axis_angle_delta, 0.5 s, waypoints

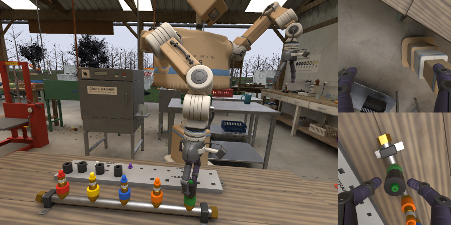R 486 -318 954, -1 0 -100, 60 -80 0, 44, tips 0 -31 146, 0 30 146. L 303 361 1260, 0 0 -100, 0 -100 0, 126, tips 0 75 146, 0 -74 147. Base. Camera 848 -580 1275, -87 44 -23, 44 90 4

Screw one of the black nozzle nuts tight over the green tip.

right position: 0.0 0.0 -0.1; rotation: 0.05 -0.11 -0.99 0.4; gripper: 3.0; thumb: 0.0 0.7 0.0; index: 0.0 -0.7 0.0
left position: 0.0 0.0 0.0; rotation: 0.47 -0.88 0.11 0.1
base: 0.0 0.0 0.0
